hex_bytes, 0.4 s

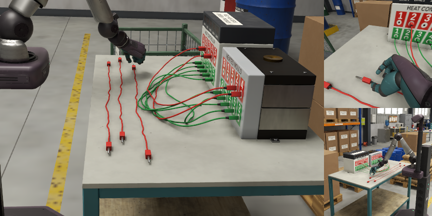R -90 524 1927, -7 82 57, 99 -1 12, 14, tips 14 26 124, 15 67 125, 6 43 74, -10 40 66, -22 39 60. Base. Camera 574, 2 36 93, 100 -5 0

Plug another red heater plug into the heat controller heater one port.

8277FD8718047F0821DB4800800800800800800800800800800800800800800800800800800
